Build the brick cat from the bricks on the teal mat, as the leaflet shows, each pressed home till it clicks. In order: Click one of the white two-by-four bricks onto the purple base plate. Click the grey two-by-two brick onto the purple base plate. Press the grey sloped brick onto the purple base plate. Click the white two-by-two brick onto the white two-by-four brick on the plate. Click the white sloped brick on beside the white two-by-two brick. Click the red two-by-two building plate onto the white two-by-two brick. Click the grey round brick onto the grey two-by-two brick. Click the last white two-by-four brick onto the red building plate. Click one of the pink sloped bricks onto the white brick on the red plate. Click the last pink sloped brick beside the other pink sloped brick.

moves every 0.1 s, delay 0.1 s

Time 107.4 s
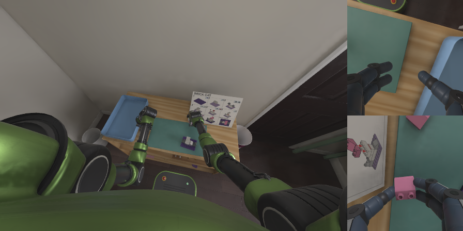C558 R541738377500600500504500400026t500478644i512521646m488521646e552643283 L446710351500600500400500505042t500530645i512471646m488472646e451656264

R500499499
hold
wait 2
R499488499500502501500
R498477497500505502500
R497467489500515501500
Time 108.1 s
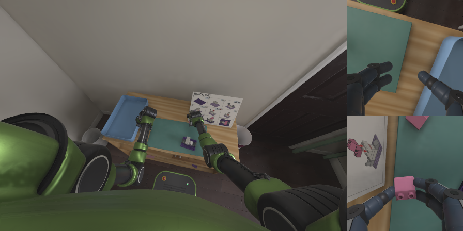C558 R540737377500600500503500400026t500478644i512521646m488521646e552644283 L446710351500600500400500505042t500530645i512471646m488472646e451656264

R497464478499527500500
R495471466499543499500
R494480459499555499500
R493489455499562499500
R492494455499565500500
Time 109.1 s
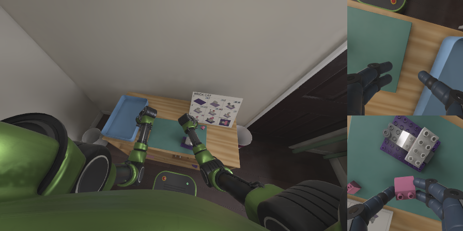C558 R535725347496600501401496486026t500478644i512521646m488521646e548652264 L446710351500600500400500505042t500530645i512471646m488472646e451656264

R495500467499544500500
R496504476498532500500
R498507484498521500500
R499507491
hold
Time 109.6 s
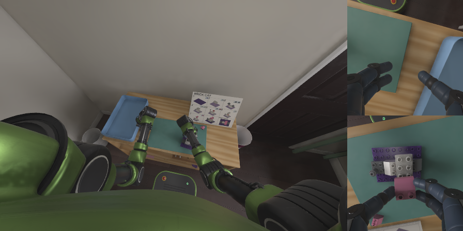C558 R533726338497600502404496529026t500478644i512521646m488521646e548652263 L446710351500600500400500505042t500530645i512471646m488472646e451656265

hold
hold
hold
R499502499500501500500t500518493m500483494
R499505499500502500500
R499507499
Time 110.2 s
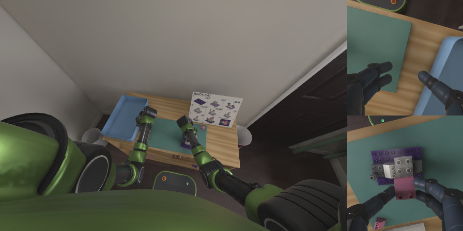C558 R533727338497600501405497532026t500478644i512521646m488521646e548652263 L446710351500600501400500505042t500530645i512471646m488472646e451656265

R499506500
R500505500
R500504499
R500504499
R500505499501500500500
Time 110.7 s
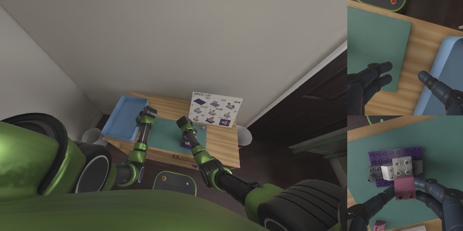C558 R533730338497600501406497533026t500478644i512521646m488521646e547651265 L446710351500600500400500505042t500530645i512471646m488472646e451656264

R500506498502500500500
R500506497503500501500
R501507496503500503500
R501507496504500504500
R501507496504500505500
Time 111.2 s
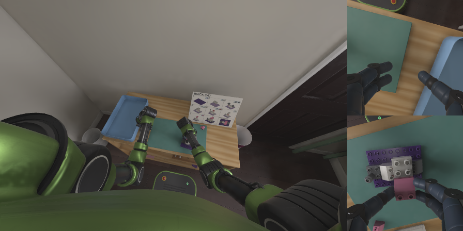C558 R533731338495600505406494533026t500478644i512521646m488521646e548652263 L446710351500600501400500505042t500530645i512471646m488472646e451656265

R501507496503500504500
R500507497500500500500
R499507497498500496500
R499507498497500495500
hold
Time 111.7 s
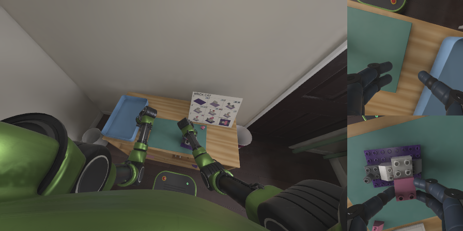C558 R532731338495600506406493533025t500479644i512521646m488521646e548653262 L446710352500600501400500505042t500530645i512471646m488472646e451656265

R500506497499500498500t500519493i500484495m500485495
hold
hold
hold
R500503498498500500500t500510497i500492498m500492498
R501500499496500500500t500499500i500499500m500499500
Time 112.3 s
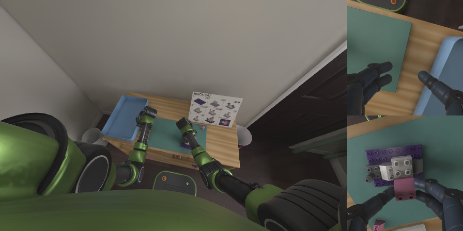C558 R532731338497600505406496533026t500478644i512521646m488521646e548652263 L446710352500600501400500505042t500530645i512471646m488472646e451656265

R501499499t500499500i500501500m500501500
R501498499t500498500i500502500m500503500
R501497499t500497500i500503500m500504500
R500494499t500497500i500503500
R500486498i500503500m500503500
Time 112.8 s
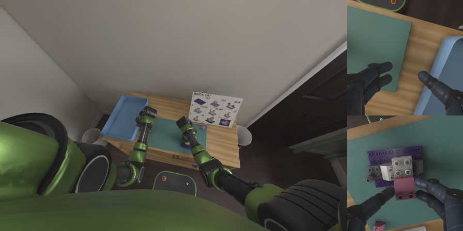C558 R533730338497600502406497533034t500474644i512525646m488525646e547651264 L446710351500600500400500505042t500530645i512471646m488472646e451656264

R502477500500498500500t500498501i500504500m500503500
R511472508500490500500t500498501
R524472518500479500500t500497501
R540481532500464499500t500498501
R553490542500453499500
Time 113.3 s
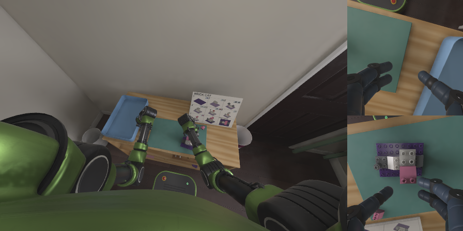C558 R537722341497600501402497520040t500471645i512528646m488528646e548652263 L446710351500600500400500505042t500530645i512471646m488472646e451656265

R561497548500445498500m500501500
R565501551501442497500
R566507551502441497500
R563515549502444497500
R549531538503457498500
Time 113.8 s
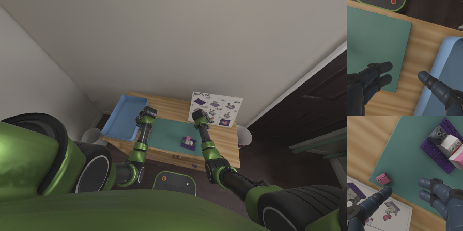C558 R560722361498600498415497448042t500470645i512528646m488529646e554651267 L446710351500600501400500505042t500530645i512471646m488472646e451656264

R532546525503472498500
R516551512502485499500
R506547504
R501532500 L500500499
hold
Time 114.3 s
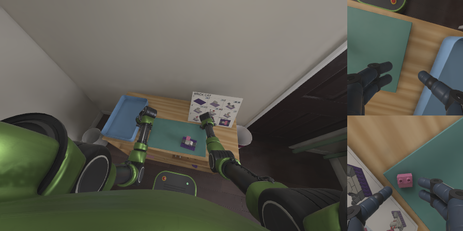C558 R571739369500600499436499423042t500470645i512528646m488529646e558647276 L445710351500600500400500505042t500530645i512471646m488472646e451656264

hold
hold
hold
hold
R500507500501500500500
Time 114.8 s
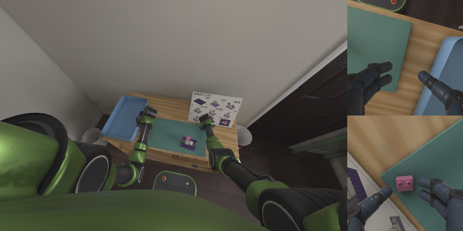C558 R571742369500600500436500423042t500470645i512528646m488529646e559646279 L446710351500600501400500505042t500530645i512471646m488472646e451656264

R500513500
R500516500
R500514500
R500510500
R500507499t500504500i500497500m500497500
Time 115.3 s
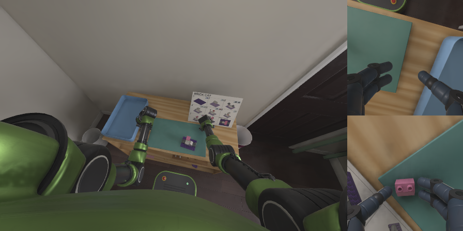C558 R571747370500600500436500423042t500470645i512528646m488529646e559644283 L446710351500600500400500505042t500530645i512471646m488472646e451656264

Rt500505500i500496500m500496500 L500499499
Rt500505500m500496500
Rt500505500i500496500m500496500
Rt500505500i500496500m500496500
Rt500505500m500496500
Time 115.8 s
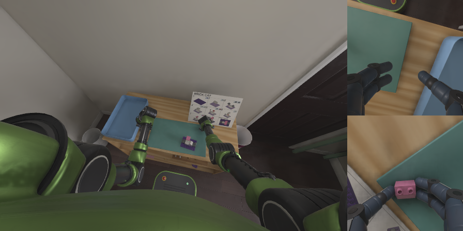C558 R571748370500600500436500423030t500477646i512524646m488524646e559643284 L446710351500600501400500505042t500530645i512471646m488472646e451656264

Rt500499500i500501500m500499500
Rt500508498i500495499m500495499
Rt500516494i500488497m500489497
Rt500522491i500483495m500484495
R500497499t500520491
R500488499i500482494m500483494
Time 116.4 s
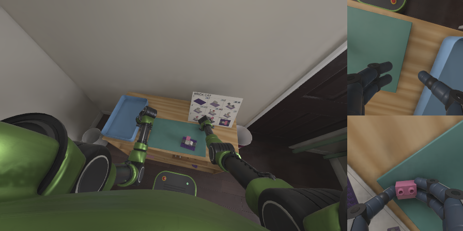C558 R571748370500600500436500423026t500480645i512523646m488523646e559643284 L446710351500600500400500505042t500530645i512471646m488472646e451656264

R500476499m500482494
R500459499
R499443498
R498430497500501501500
R496423494500503501500
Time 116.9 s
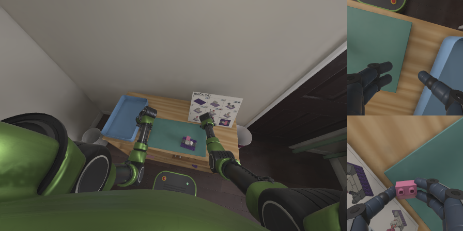C558 R570732370500600501436501423026t500480644i512523646m488523646e558649273 L446710351500600500400500505042t500530645i512471646m488472646e451656264

R490421488499508501500
R482424480499515501500
R470436468499525501500
R459450458498534501500
R450465449498542501500
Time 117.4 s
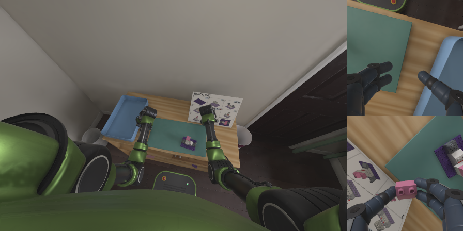C558 R564706363499600501423500436026t500480644i512523646m488523646e557652265 L446710351500600500400500505042t500530645i512471646m488472646e451656264

R445478445499547501500
R443489442501549502500
R443499441504549504500
R445512441512548509500
R450525445517544512500
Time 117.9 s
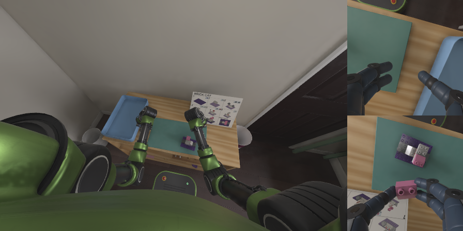C558 R540700339495600508400495500026t500480644i512523646m488523646e552655253 L446710351500600500400500505042t500530645i512471646m488472646e451656264

R463542458510534508500
R477554473498522503500
R489556488488512499500
R495551496484506497500t500518493
R498541499486502497500
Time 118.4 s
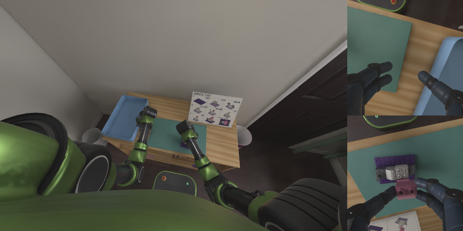C558 R530717329494599512405491530026t500480644i512523646m488523646e552656248 L446710352500600501400500505042t500530645i512471646m488472646e451656265

R500531499
R501519498496500499500
hold
hold
hold
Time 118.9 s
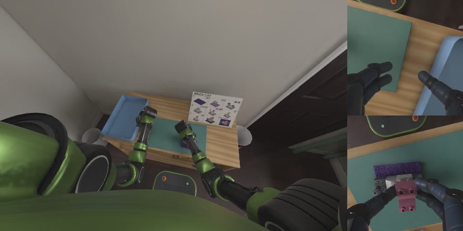C558 R530727328496600502405496532026t500480644i512523646m488523646e549654256 L446710351500600501400500505042t500530645i512471646m488472646e451656265

R500500500
hold
R500501500
R500504499499500500500
R501506499
